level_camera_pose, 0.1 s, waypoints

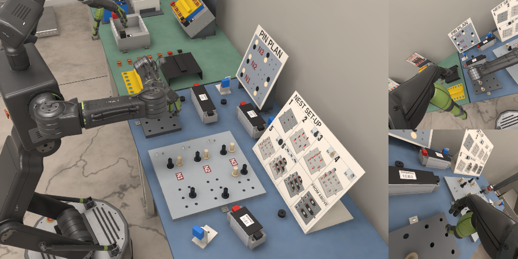R -101 1095 1272, 1 100 0, 86 -1 -52, 28, tips 15 25 125, 24 68 125, 6 68 126, -10 40 66, -21 39 59. L -308 740 1319, 0 100 0, -85 0 -53, 96, tips 15 12 123, 21 -106 124, 4 -106 125, -13 -107 122, -28 -104 102. Base. Camera 1174, 0 69 73, 100 0 0
R475774568501600500586499448028t500500500i500500500m500500500r500500500l500500500 L423685580500600500415500447096t500500500i500500500m500500500r500500500l500500500 B500500500

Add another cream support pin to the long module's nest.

R460778585501600500590499456028t500499500r500501499l500501499
